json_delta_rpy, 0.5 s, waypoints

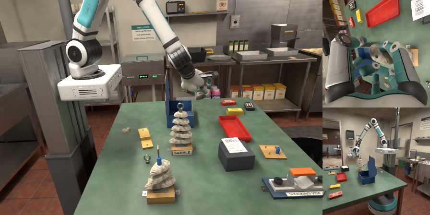R 555 -6 285, 37 53 -76, -83 -17 -53, 47, tips 0 -49 146, 25 -10 148, -12 -17 93, -16 19 146, -47 -15 147. Base. Camera 420 -933 633, -4 91 -41, 100 2 -5

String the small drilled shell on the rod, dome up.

{"arm": {"position": {"x": -96.7, "y": -171.5, "z": -2.1}, "rotation": {"roll": -0.4, "pitch": 0.4, "yaw": 1.1}, "grip": 0.21, "thumb": {"thumb_x": 0.0, "thumb_y": -0.1, "thumb_z": 0.9}, "index": {"index_x": -9.8, "index_y": 5.4, "index_z": -4.6}, "middle": {"middle_x": 0.2, "middle_y": 0.6, "middle_z": 0.0}, "ring": {"ring_x": 8.5, "ring_y": -6.9, "ring_z": -4.9}, "little": {"little_x": -0.4, "little_y": -0.5, "little_z": 0.4}}}
